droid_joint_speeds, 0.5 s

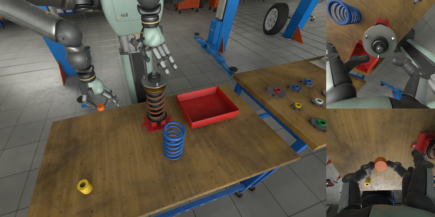R joints 111 50 -126 123 -67 0 68, 429 -263 207, -1 -1 -100, -1 100 -1, 24, tips 0 -22 143, 23 77 146, 0 20 146, -23 77 146. L joints 128 10 -112 110 -63 30 -141, 441 0 374, -1 0 -100, -87 -49 0, 47, tips 0 33 129, 23 -101 130, 0 -31 130, -23 -101 130. Torso joints 770. Base. Camera 990 -126 686, -67 20 -72, 30 95 -2

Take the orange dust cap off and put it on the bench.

[-0.79, -0.04, 0.08, -0.48, 0.36, -0.43, -0.42, 0.93, 0.000, 0.016, -0.017, 0.000, 0.000, 0.000, 0.000, -0.018, -0.033, 0.000, 0.000, 0.000, 0.00, 0.00, 0.01, 0.00, -0.01, 0.00, 0.00, 0.63, 0.000, 0.000, 0.000, 0.000, 0.000, 0.000, 0.000, 0.000, 0.000, 0.000, 0.000, 0.000, -0.001, 0.000, 0.000, 0.000]
